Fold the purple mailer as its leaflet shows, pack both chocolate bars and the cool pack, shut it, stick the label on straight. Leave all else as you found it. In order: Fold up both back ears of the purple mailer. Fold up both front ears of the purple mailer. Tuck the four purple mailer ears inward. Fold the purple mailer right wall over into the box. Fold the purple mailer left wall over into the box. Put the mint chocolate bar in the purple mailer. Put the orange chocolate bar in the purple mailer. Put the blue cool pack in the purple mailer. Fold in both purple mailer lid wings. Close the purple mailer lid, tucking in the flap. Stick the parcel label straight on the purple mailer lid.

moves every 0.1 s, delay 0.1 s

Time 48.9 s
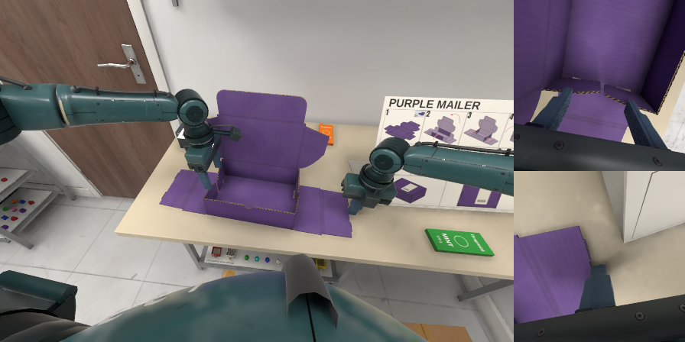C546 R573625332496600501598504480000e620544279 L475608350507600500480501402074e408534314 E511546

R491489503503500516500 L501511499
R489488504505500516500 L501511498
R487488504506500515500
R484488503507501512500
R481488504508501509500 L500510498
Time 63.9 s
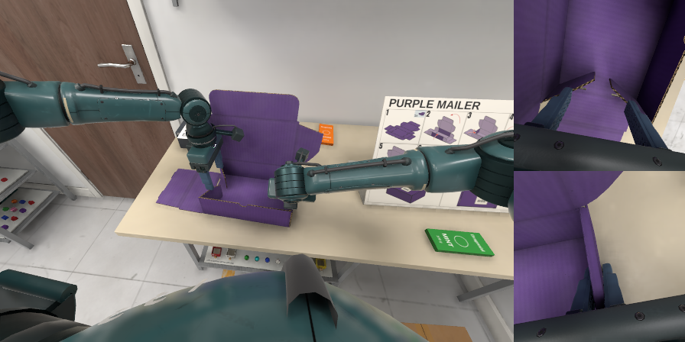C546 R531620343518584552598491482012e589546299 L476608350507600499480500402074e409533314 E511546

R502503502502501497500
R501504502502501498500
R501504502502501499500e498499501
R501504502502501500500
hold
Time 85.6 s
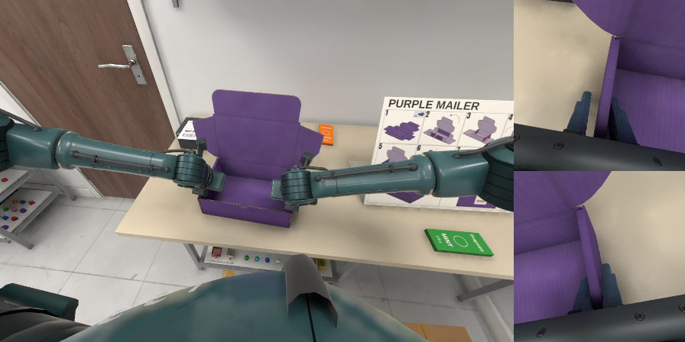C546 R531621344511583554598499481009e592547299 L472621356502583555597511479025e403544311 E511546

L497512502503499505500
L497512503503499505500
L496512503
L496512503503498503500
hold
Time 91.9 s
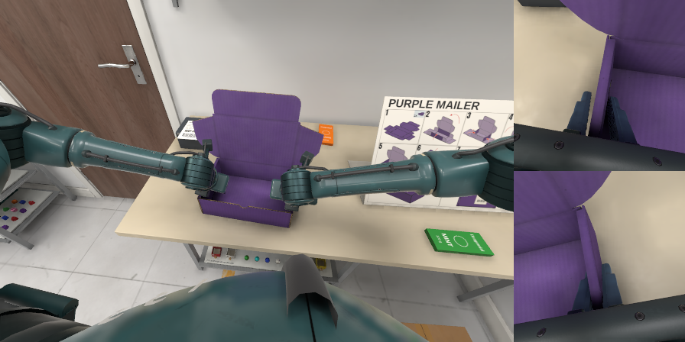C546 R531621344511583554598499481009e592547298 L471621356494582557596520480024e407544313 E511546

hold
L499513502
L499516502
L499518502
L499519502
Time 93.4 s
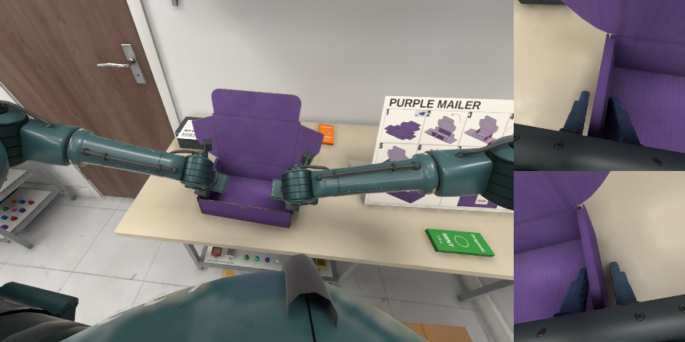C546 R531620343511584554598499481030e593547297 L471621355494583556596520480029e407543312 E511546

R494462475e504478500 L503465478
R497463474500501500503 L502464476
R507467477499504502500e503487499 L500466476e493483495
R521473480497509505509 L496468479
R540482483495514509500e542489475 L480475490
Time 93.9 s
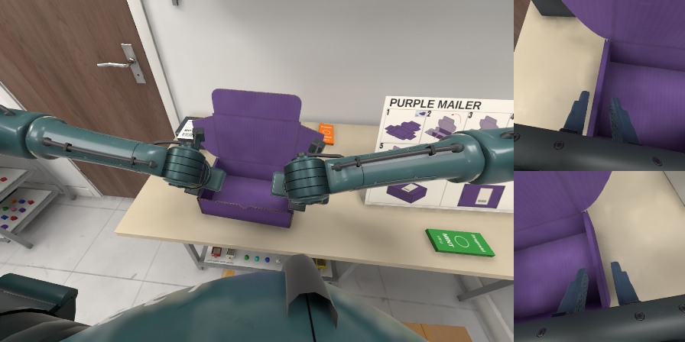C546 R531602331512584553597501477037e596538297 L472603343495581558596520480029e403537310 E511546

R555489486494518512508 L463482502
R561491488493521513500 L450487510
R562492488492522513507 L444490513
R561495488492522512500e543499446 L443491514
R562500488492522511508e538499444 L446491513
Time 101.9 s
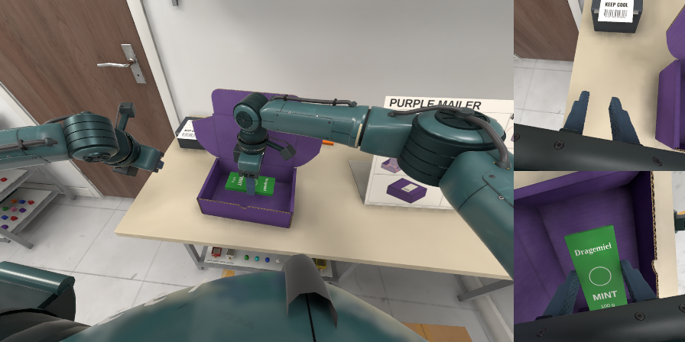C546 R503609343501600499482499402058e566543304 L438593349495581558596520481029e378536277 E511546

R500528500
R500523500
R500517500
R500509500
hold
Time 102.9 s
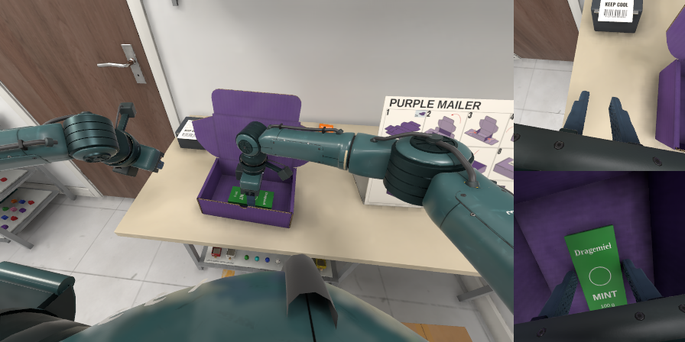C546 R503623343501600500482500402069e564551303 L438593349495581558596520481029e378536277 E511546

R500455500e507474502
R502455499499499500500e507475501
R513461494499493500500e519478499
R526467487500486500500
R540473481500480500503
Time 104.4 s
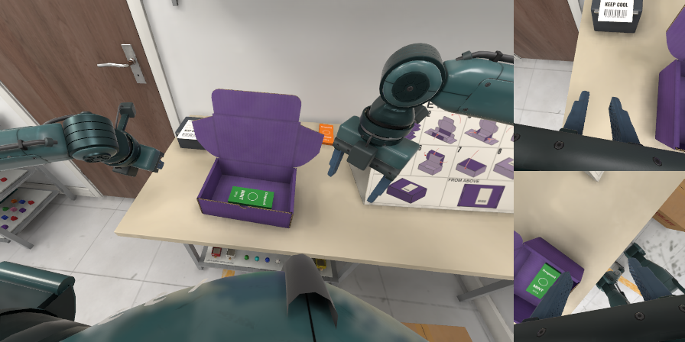C546 R556579317501600503571501430079e620528278 L438593349495581558596520481029e378536277 E511546

R553479475500472499500
R553479474500472499500
R549480476500474498500
R532488484500483499500
hold
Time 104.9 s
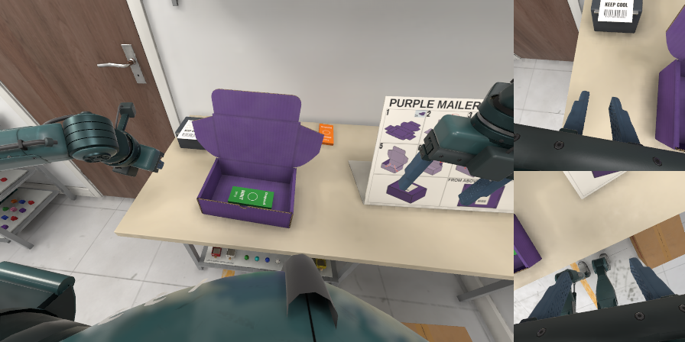C546 R582568304501600504596501471082e635529252 L438593349495581558596520481029e378536277 E511546

hold
R500500501
hold
B502503501
B505508502
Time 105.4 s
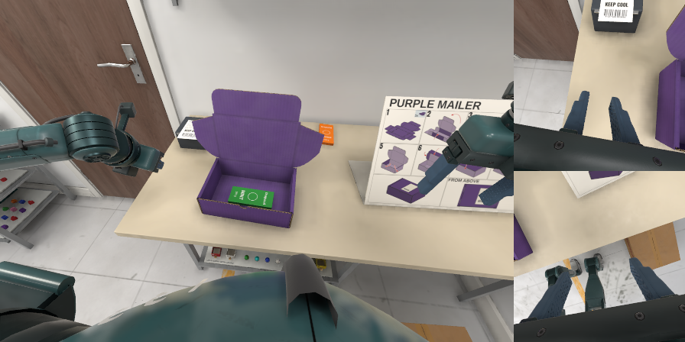C546 R585567303501600504597500477082e636529249 L438593349495581558596520481029e378536277 E511546

B509515502
B512521503
B515527505
B518531506
B520534506
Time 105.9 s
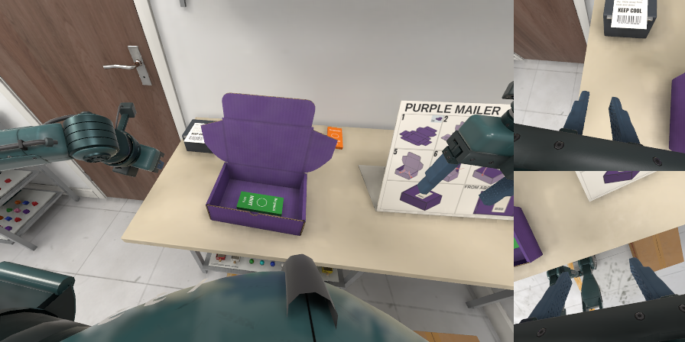C546 R585567303501600504597500477082e636529249 L438592349495581558596520481029e377536277 E511546

B521536506
B521537506
B521536506
B520535506
B519533506
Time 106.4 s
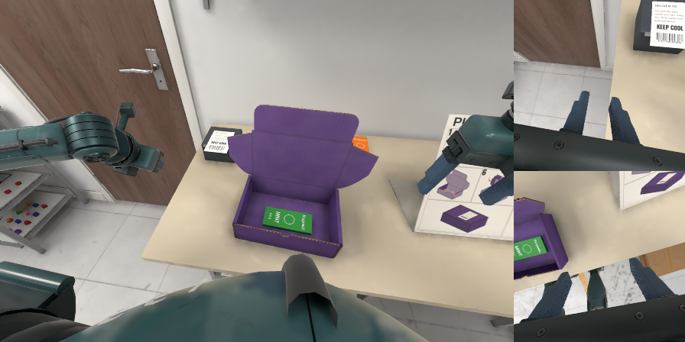C546 R586567303501600504597500477082e636529249 L438593349495581558596520481029e378536277 E511546

B517530506
B515525505
B512520504
B508514502
B504507501
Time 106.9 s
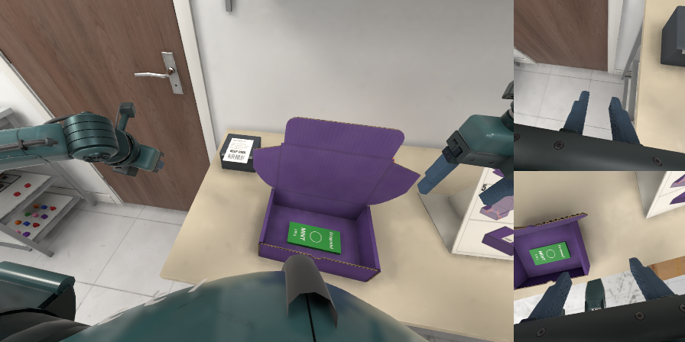C546 R586567303501600504597500477082e636529248 L438593349495581558596520481029e378536277 E511546

hold
R501500499500500500500
hold
hold
hold
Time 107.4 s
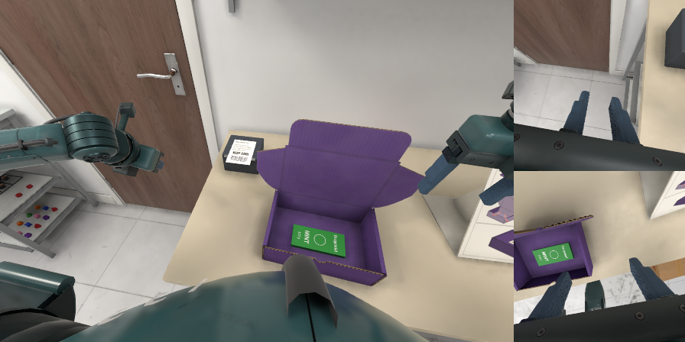C546 R585567303501600504597500477082e636529249 L438592349495581558596520481029e378536277 E511546

hold
R521494508
R541489516501500500500
R549488521501500500500
R545491523502500499500
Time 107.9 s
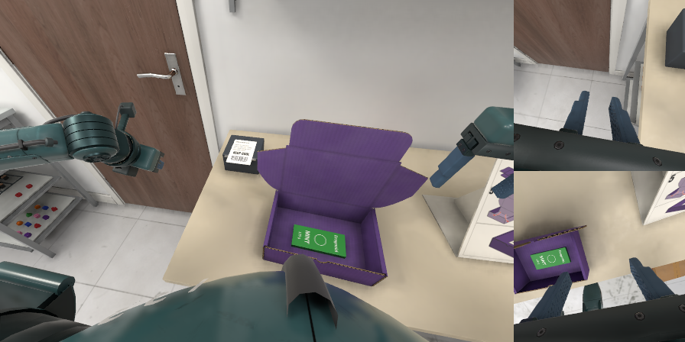C546 R594565306501600504597500477082e637530246 L438593349495581558596520481029e378536277 E511546

R535497530504500499500
R524504538507500498500
R512512546509500497500
R503518552510500497500e492502525
R498522555511501497500e491501525
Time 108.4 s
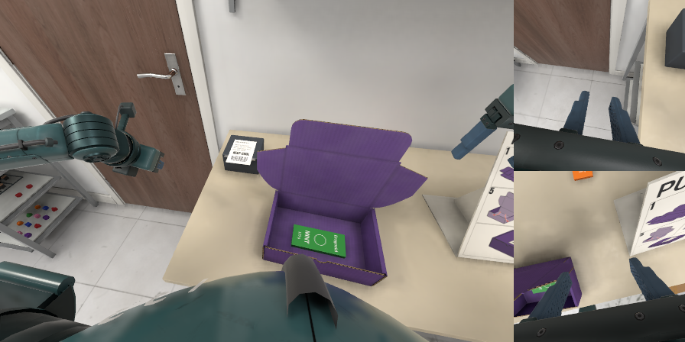C546 R609564323502599513597501477082e636531250 L438593349495581558596520481029e378536277 E511546

R498522555512501497500
R500523552512501497500
R502526548511500497500
R506529543508500497500
R509531537506501498500
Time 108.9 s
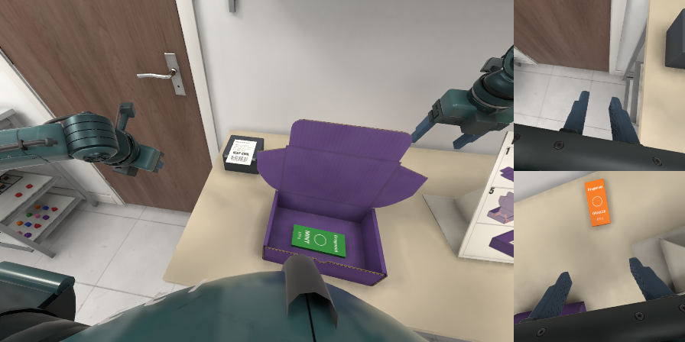C546 R610576350507595530597500476082e631534263 L438593349495581558596520481029e378536277 E511546

R513534533504501499500
R515536530504501499500
R515536528504501499500
R515535528504501499500
R516536528504501499500e484514519
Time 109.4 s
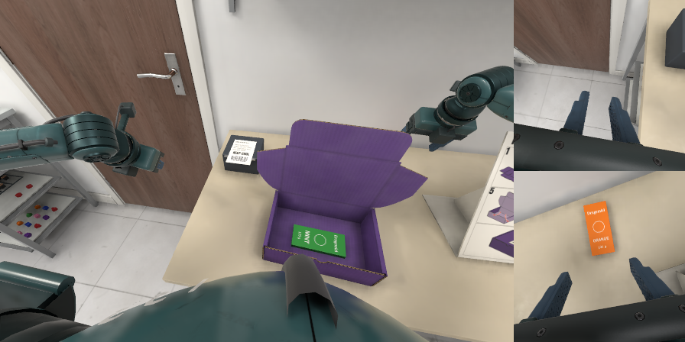C546 R616593367510592537597500474082e625541272 L438593349495581558596520481029e378536277 E511546

R514534526503501499500
R509521517
R502508507
hold
R499501500
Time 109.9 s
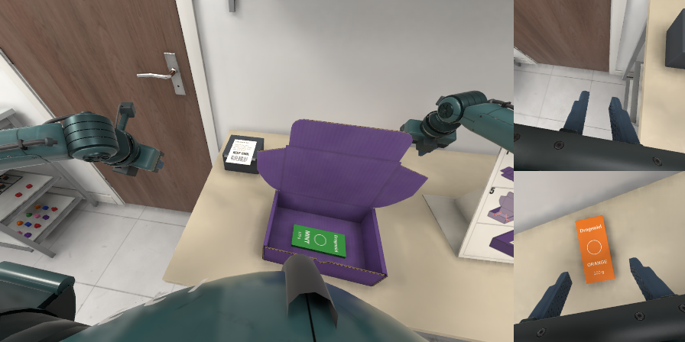C546 R622606377511591540596500473082e618547280 L438592349495581558596520481029e378536277 E511546

R500503501
R499514505500501500500
R496526509
R497532510500501500500
R500529510
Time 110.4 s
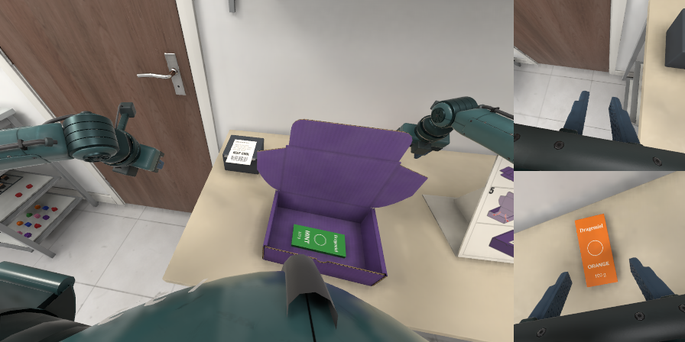C546 R622609378512591540596500472082e615549282 L438592349495581558596520481029e378536277 E511546

R502525509
R502522509
R501513506
R500505502
hold
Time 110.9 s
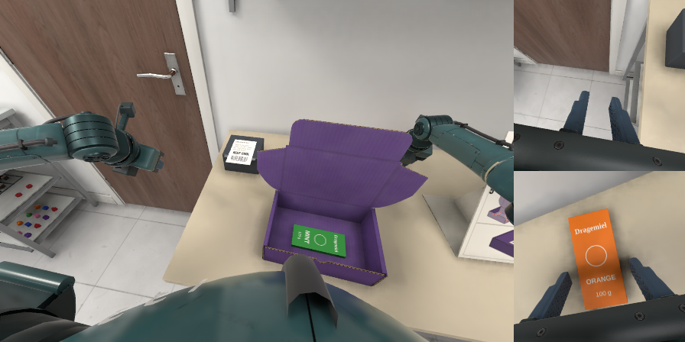C546 R622623383511591540596500472082e605556288 L438592349495581558596520481029e378536277 E511546

R501500500500500500472
hold
hold
hold
hold
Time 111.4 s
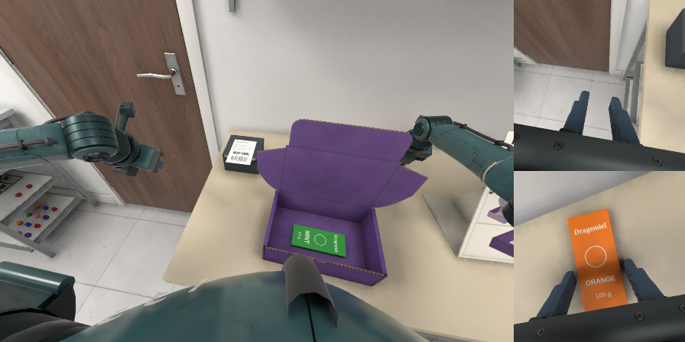C546 R622623383512591540596500472068e605556289 L438592349495581558596520481029e378536277 E511546

hold
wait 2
R498484494500500500505
R496469487
R495457483e533475477
R492457482500499500500e527475480
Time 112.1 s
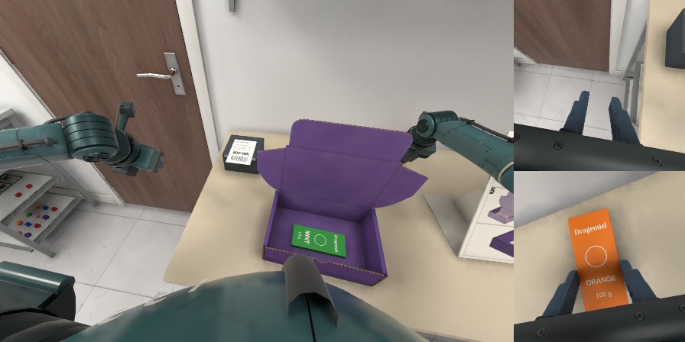C546 R621617381512591540596500472058e611553285 L438593349495581558596520481029e378536277 E511546

R489454481e524475478
R487452479500498500500
R487451478
R487450478500498501500
R487451477500498501500
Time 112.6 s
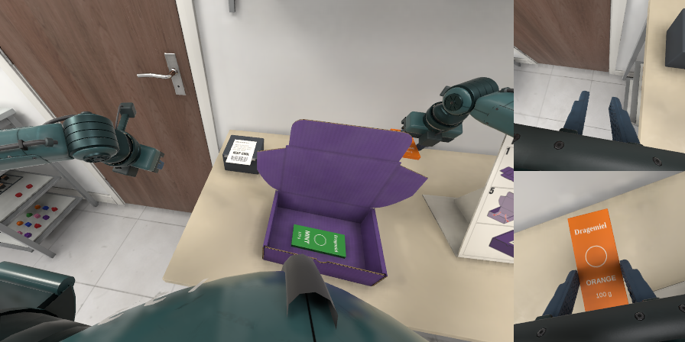C546 R616594370511590541597500474057e623541274 L438593349495581558596520481029e378536277 E511546

R487454476499497500500
R490464471497495500500
R493474465496492500500e512486479
R497487457493488499500
R500497450490484498500
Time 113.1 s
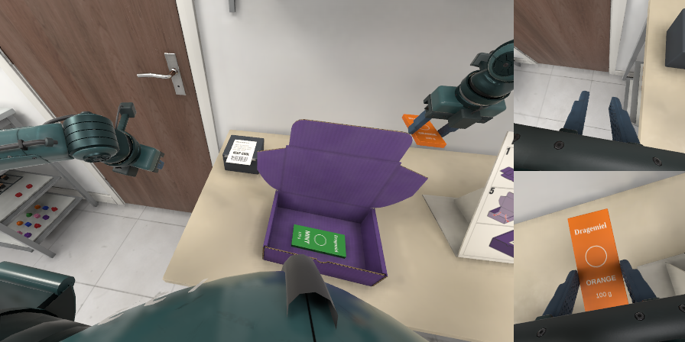C546 R610574356508592539598499482057e630534264 L438593349495581558596520481029e378536277 E511546

R502506446488481498500
R504509444487481498500
R504511443487481498500
R505511442487481498500
R505511442488481498500
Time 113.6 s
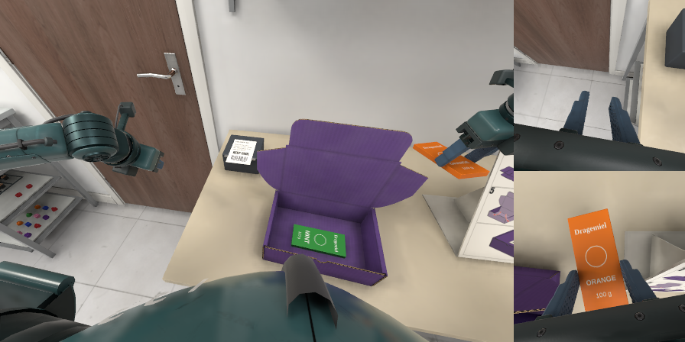C546 R611576329502598522599495513057e637534248 L438592349495581558596520481029e378536277 E511546

R504510443488481498500
R501509446487481498500
R497509451487480498500
R486507463491478499500
R474505475494477499500
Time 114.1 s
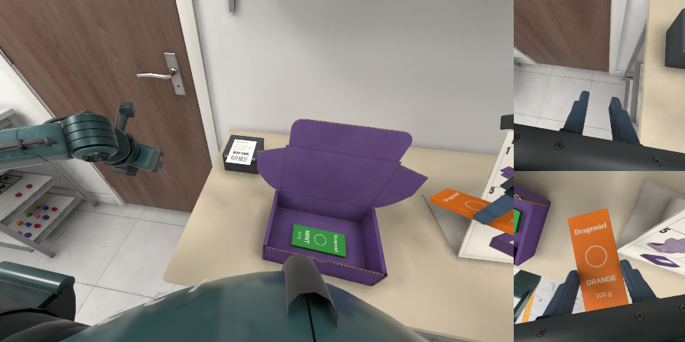C546 R612581301502600501588498547057e640536232 L438592349495581558596520481029e378536277 E511546

R460503488497476499500e499497512
R452503498499475499500e497495528
R447502503499474500500e494494539
R446502504499474500500
R447501505500475500500
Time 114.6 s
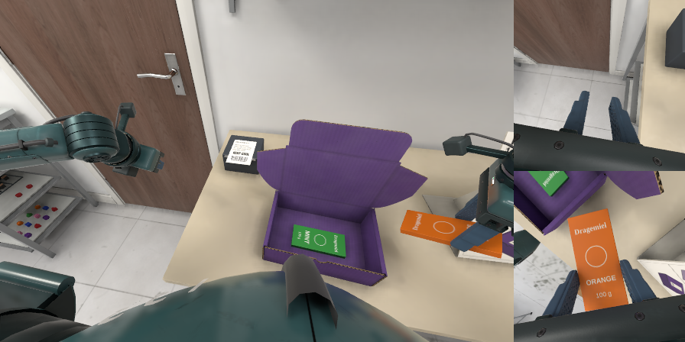C546 R592584295505600497560500580057e639535240 L438593349495581558596520481029e378536277 E511546

R448503506500476501500
R452507508501480505500
R457511510503486509500
R464515512504493514500e494509512
R469518515505498517500e498511502
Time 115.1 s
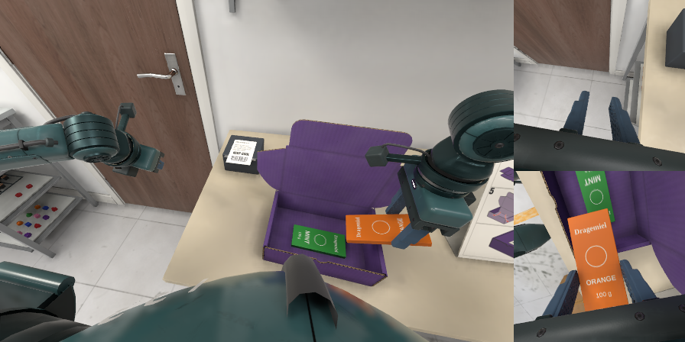C546 R566586298500600500525500597057e632536262 L438593349495581558596520481029e378536277 E511546

R472519516505500519500
R473520517505501519500
R473520517505501519500
R475519516505501518500
R485512510504501512500
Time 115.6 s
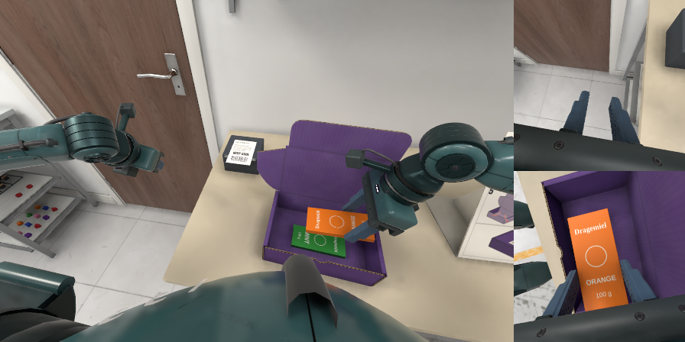C546 R551597306469595507523501597057e631544262 L438593349495581558596520481029e378536277 E511546

R496504505
hold
hold
R500515499
R499531499
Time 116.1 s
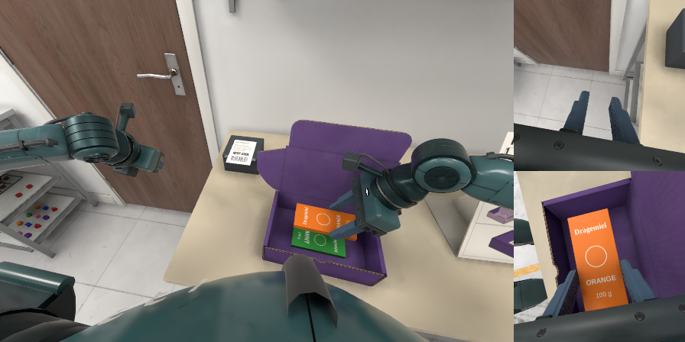C546 R547600309459591510524500597057e631547261 L438593349495581558596520481029e378536277 E511546

R500540499
R501538500
R500530499
R500521500e498507501
R500511500e500501501
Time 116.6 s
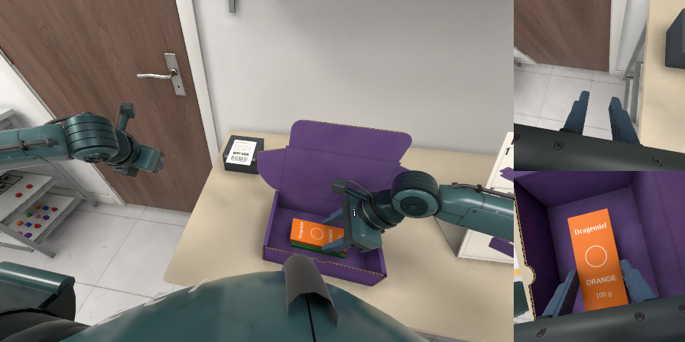C546 R546616308459591510524500597057e630555261 L438593349495581558596520481029e378536277 E511546

hold
R500500500
hold
R500500500500500500514 L496501498500500500509
L478506491498499498500
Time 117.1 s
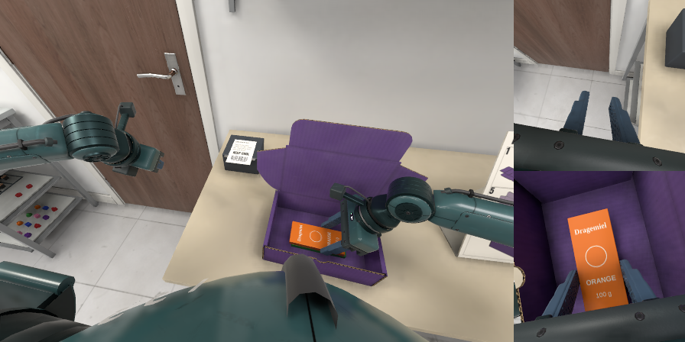C546 R546619308459591510524500597057e630555261 L438592349495581558596520481029e378536277 E511546

R500497500 L459511483495498496516
R500485500 L448513478494497495500
R500471500 L447514477495497496507
R500464500 L447514477495498496500
R501464499 L447514477494498496507e500510448
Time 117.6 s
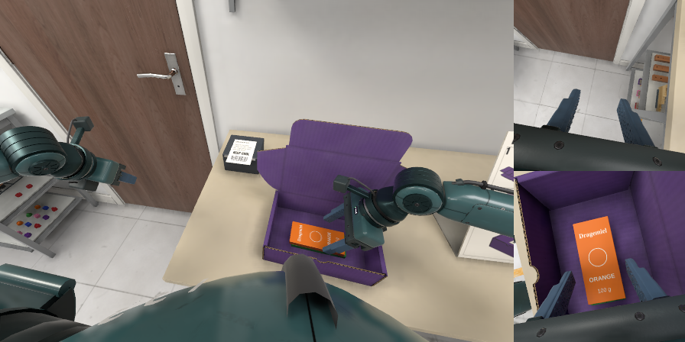C546 R546612308459591511524500597071e630552261 L416598340498586551598512483053e372541254 E511546

R506467495 L446514477494497495500e503509454
R511471491499500498500 L448514477494497495508e505506464
R517475486499500497500 L447514477494497496500e505502469
R520480484499500496500 L447513477495498496507e506504476
R515489489 L447513477495497496500
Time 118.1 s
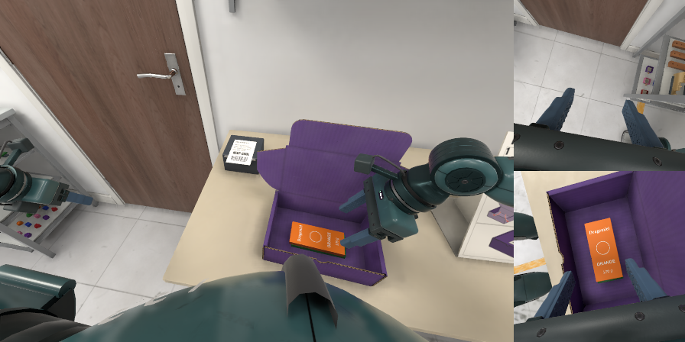C546 R552596304462592510524500597071e633545257 L388605328504591542599502487072e374545232 E511546

R506496496499500499500 L447513477494497496508
L447514478494498496500
L451513479495498496500e501504497
L470508486
L489503495498499499500
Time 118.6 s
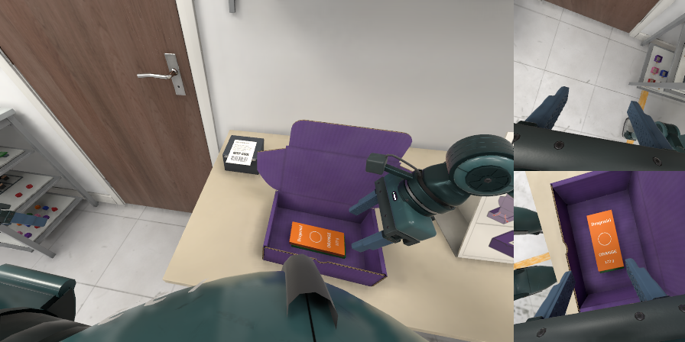C546 R554594302464593509525500597071e635543253 L362612317509593534599493492083e376546226 E511546

L499499501
R500500500
hold
R500495500e500494500 L501495500e500496499
R500487500e500487500 L501488500e501489499
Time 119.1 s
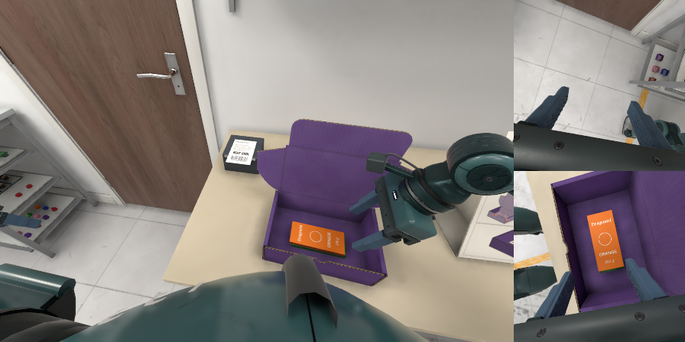C546 R554594302464593509525500597071e635543253 L361612317510594533599493492083e375546227 E511546

R500479500e500479500 L500480500e501480498
R500474500e500475500 L500474500e500476499
R500475500e500477500 L500474500e500478499
R500477500e500479500 L500477500e500479499
R500480500e500480500 L500480500e500480499
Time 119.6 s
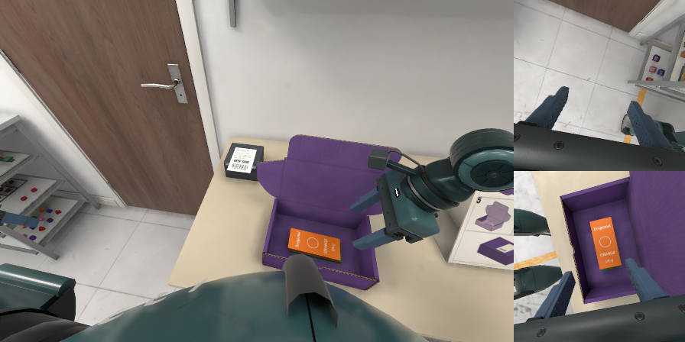C546 R554593302464593509525500597071e635542253 L361610317509594533599493492083e375546226 E511546

R500483500e500482500 L500483500e500482499
R500485500e500484500 L500484501e500484500
R500488500e500486500 L500488500e501484500
Re500490500 L500494500e501488499
hold
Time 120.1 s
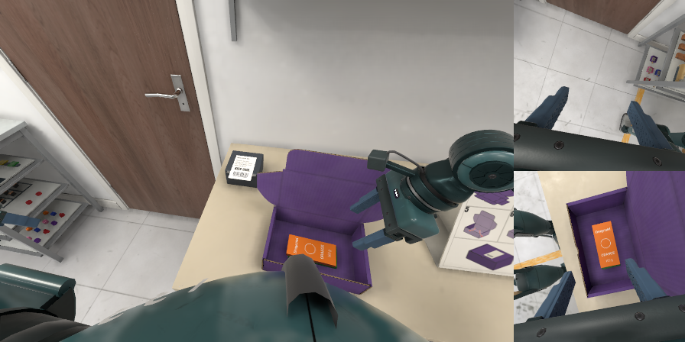C546 R554594302464593509525500597071e635544253 L361611317509594533599493492083e375547227 E511546

hold
hold
hold
R500499500 B500500499
B500498494
B500496484
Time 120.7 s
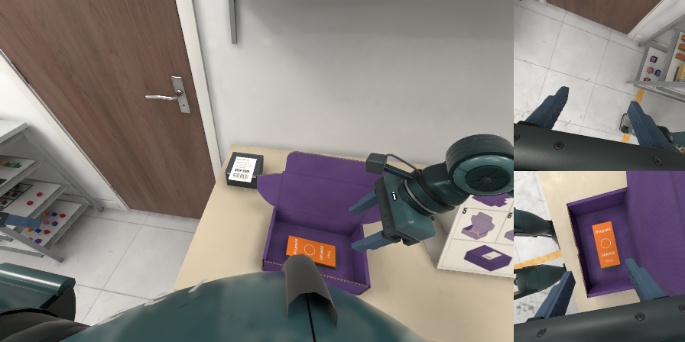C546 R554595302464593509525500597071e635543253 L361612317509594533599493492083e375546227 E511546

B500493473
B501491462
B501489453
B501487444
B501485436
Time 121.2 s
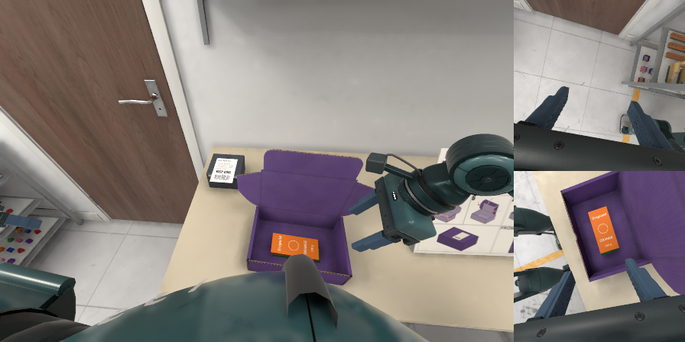C546 R554595302464593509525500597071e636543251 L361612317510594533599493492083e376546229 E511546

B501483429
B501482424
B501481420
B501481418
B500481416
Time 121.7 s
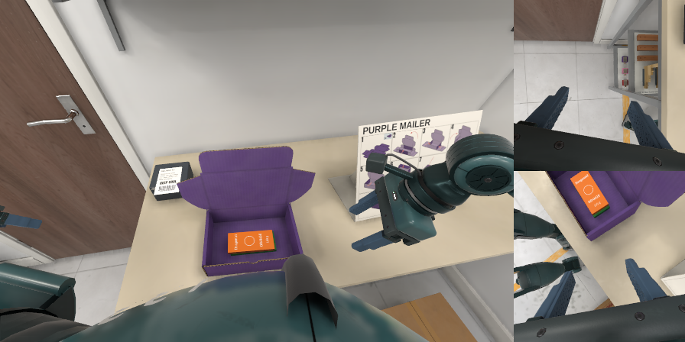C546 R554595302464593509525500597071e635543253 L361612317509594533599493492083e375546227 E511546

B500481417
B501481420
B501482423
B501483429
B501485435
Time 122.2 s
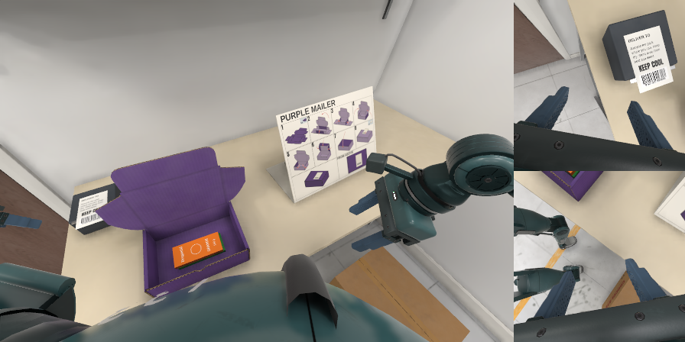C546 R554595302463593509525500597071e635543253 L361612317509594533599493492083e375546227 E511546

B501487443
B500489452
B500491461
B501493471
B501496482
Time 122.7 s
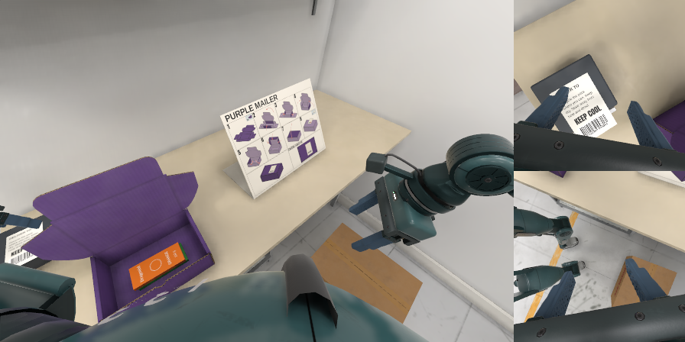C546 R554595302463593509525500597071e635543253 L361612317509594533599493492083e375546227 E511546

B501498492
B503500492
B508501482
B514501468
B520500456
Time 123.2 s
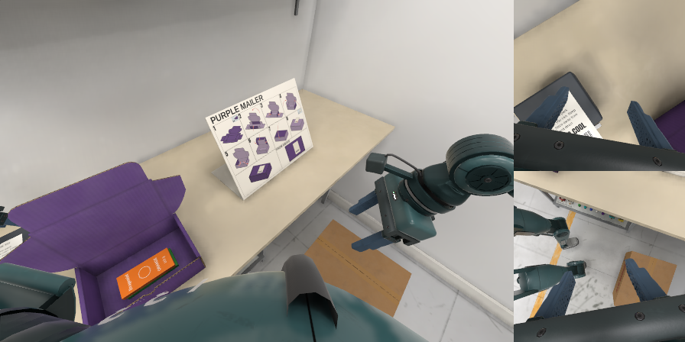C546 R554594302464593509525500597071e635543253 L361612317509594533599493492083e376546227 E511546

B525500445
B530500436
B533500428
B535499424
B536499420
